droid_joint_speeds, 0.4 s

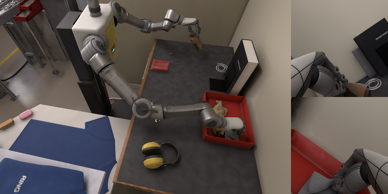R joints 43 40 -23 58 38 -28 15, 886 -460 970, 47 5 -88, 88 -2 47, 0, tips 16 38 136, 26 53 136, 7 56 137, -11 51 132. L joints 33 41 -27 123 9 -68 50, 701 214 1140, 56 -11 -82, -82 8 -57, 0, tips 17 -41 135, 29 -52 135, 7 -55 136, -11 -51 132. Torso joints 788. Base. Camera 420 -940 1820, -6 62 -78, 100 8 -1

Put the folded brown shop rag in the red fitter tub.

[0.02, 0.00, -0.02, -0.04, 0.03, 0.00, -0.02, 1.00, 0.000, 0.000, 0.000, 0.000, 0.000, 0.000, 0.000, 0.000, 0.000, 0.000, 0.000, 0.000, 0.00, 0.00, 0.00, 0.00, 0.00, 0.00, 0.00, 1.00, 0.000, 0.000, 0.000, 0.000, 0.000, 0.000, 0.000, 0.000, 0.000, 0.000, 0.000, 0.000, 0.000, 0.000, 0.000, 0.000]
